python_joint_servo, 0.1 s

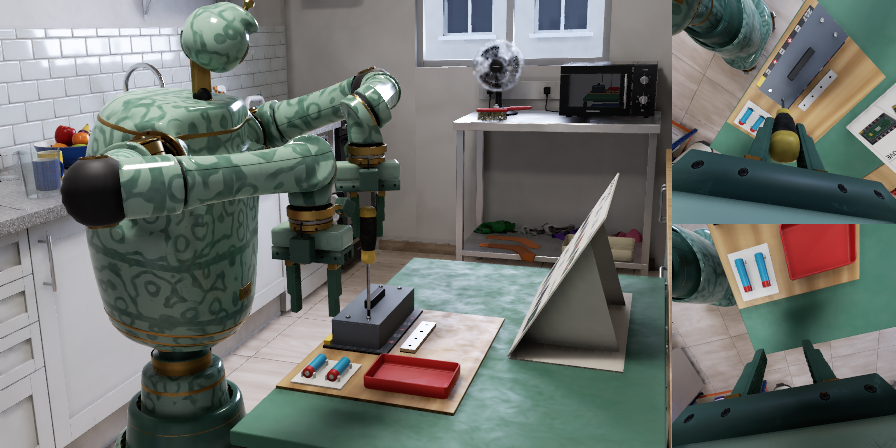R joints 117 73 -103 121 -119 109 -72, 417 -338 177, 0 1 -100, 99 -11 0, 50. L joints 119 -1 -96 85 -102 102 162, 433 -80 228, 0 -1 -100, 94 33 0, 29. Torso joints 275. Base. Camera 768 -1375 568, -28 93 -24, 96 28 -3
right.servo_j([2.046, 1.270, -1.804, 2.105, -2.078, 1.901, -1.250])
right.gripper.move(0.050)
left.servo_j([2.074, -0.022, -1.679, 1.485, -1.788, 1.788, 2.823])
left.gripper.move(0.029)
torso.move(0.275)
base.move(0.000, 0.000, 0.000)

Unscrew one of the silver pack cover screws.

right.servo_j([2.046, 1.269, -1.804, 2.104, -2.078, 1.902, -1.250])
left.servo_j([2.072, -0.024, -1.684, 1.485, -1.793, 1.788, 2.833])
left.gripper.move(0.019)
